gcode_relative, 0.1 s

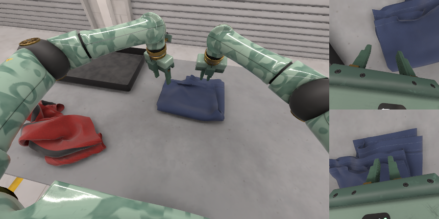R 677 -76 868, 27 0 -96, 1 -100 1, 20. L 610 112 889, 12 -11 -99, -52 -85 4, 60. Base. Head 12 54. Camera 177 14 1270, 57 12 -81, 20 -98 0

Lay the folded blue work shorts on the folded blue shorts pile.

T1 G91 G1 X1.6 Y1.5 Z0.3 A-0.1 B-0.8 C0.0 S19.8
T2 G91 G1 X-6.5 Y2.3 Z0.6 A0.1 B-0.8 C-3.5 S59.9
